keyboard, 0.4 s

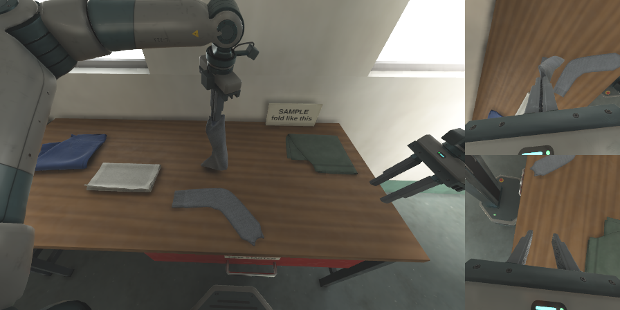R 427 428 269, -42 91 1, 4 0 100, 46. L -54 315 480, -15 97 21, 56 26 -79, 3. Base. Head 2 46. Camera 1448, 0 72 69, 100 0 0

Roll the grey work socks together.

L> a53 r38 s2 i2 q2 j2 x3
